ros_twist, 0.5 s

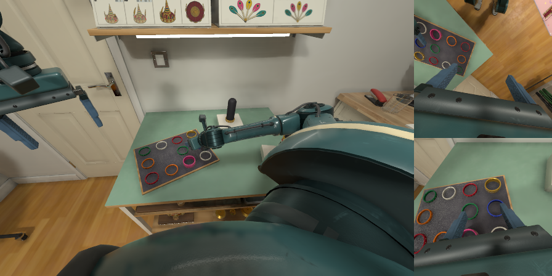R 502 -299 892, 74 -7 -67, -9 -100 0, 74. L 478 49 1151, 0 0 -100, 0 100 0, 110. Base. Head -38 43. Camera 94 -51 1352, 57 -45 -68, -62 -79 0

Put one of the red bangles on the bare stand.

right_twist: {linear: {x: -0.009, y: 0.235, z: -0.007}, angular: {x: -0.01, y: 0.00, z: 0.50}}
right_gripper: {position: 0.074}
left_twist: {linear: {x: 0.000, y: 0.000, z: 0.000}, angular: {x: 0.00, y: 0.00, z: 0.00}}
left_gripper: {position: 0.110}
cmd_vel: {linear: {x: 0.000, y: 0.000}, angular: {z: 0.000}}
head: {pan: 0.00, tilt: 0.00}
